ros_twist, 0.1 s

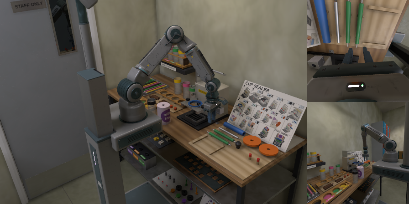R 473 -204 883, -1 0 -100, -98 -20 1, 32. Base. Camera -618 -1255 1785, 49 75 -46, 82 -57 -7

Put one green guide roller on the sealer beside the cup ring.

twist: {linear: {x: 0.005, y: -0.167, z: -0.141}, angular: {x: -0.01, y: -0.06, z: -0.44}}
gripper: {position: 0.032}
cmd_vel: {linear: {x: 0.000, y: 0.000}, angular: {z: 0.00}}
